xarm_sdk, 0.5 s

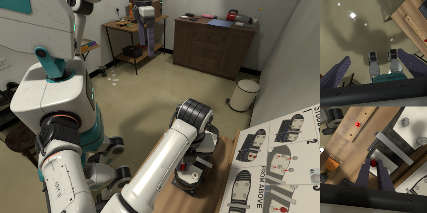R 396 -404 168, 0 0 -100, 93 -36 0, 18. L 433 81 387, 0 0 -100, 0 -100 0, 128. Base. Camera 251 -575 660, 25 67 -70, 93 -36 0
right.set_servo_cartesian([395.9, -403.7, 168.4, -180.0, 0.0, 68.8])
right.set_gripper_position(121)
left.set_servo_cartesian([432.8, 80.6, 386.6, 179.9, 0.0, 0.1])
left.set_gripper_position(850)
base.move(0.0, 0.0, 0.0)

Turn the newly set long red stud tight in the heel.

right.set_servo_cartesian([396.0, -403.7, 168.4, -179.8, 0.0, 60.9])
right.set_gripper_position(220)
